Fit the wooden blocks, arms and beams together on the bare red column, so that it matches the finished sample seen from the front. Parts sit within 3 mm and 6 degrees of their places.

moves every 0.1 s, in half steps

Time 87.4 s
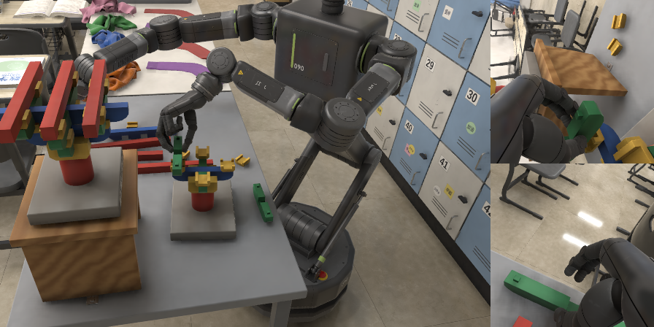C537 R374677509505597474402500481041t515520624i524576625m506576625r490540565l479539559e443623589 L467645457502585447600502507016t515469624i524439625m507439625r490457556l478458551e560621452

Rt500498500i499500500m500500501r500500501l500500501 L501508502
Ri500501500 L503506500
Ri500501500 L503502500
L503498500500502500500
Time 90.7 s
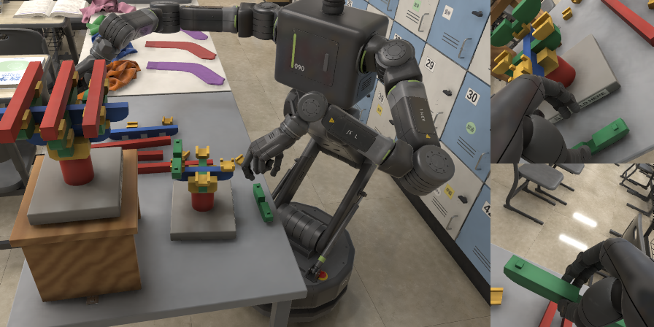C537 R400645500503597476401499484015t515531624i524561625m506561626r490543556l478542551e442611593 L520670465501600498598500521043t515482624i524424625m506424625r490460566l478461559e614645444

R622480462502502499500e500488472 L503552500504498502500
R622482462502502499500e501492460 L503526500
R622480459e502490449
R622480456502502499500e503488441
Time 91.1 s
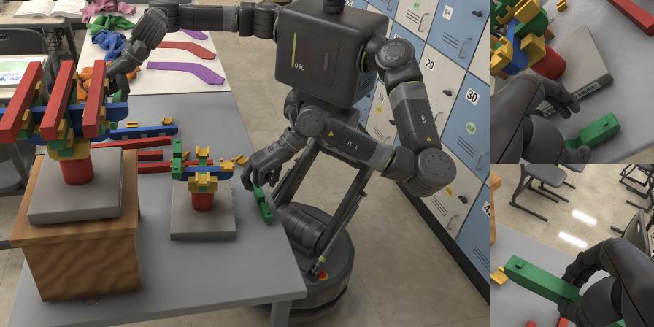C537 R420642494503597476401500486015t515531624i524561625m506561626r490543556l478542551e442609586 L520677465500600500598500522043t515482624i524424625m506424625r490460566l478461559e617647446

R618480451e507488427
R613478445502502499500e512486417
R608474436500502500500e521484403
R603476430e528482396
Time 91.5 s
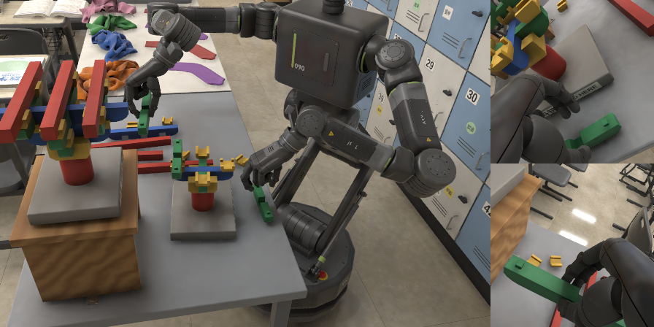C537 R445637483503597476401500487015t515531624i524561625m506561626r490543556l478542551e444606571 L520677465500600500597500522043t515482624i524424625m506424625r490460566l478461559e617648445

R597476422502502499500e537482391
R593474418502502499500e547478388
R590474415502502499500e557466390
R589476413501502502500e563456401
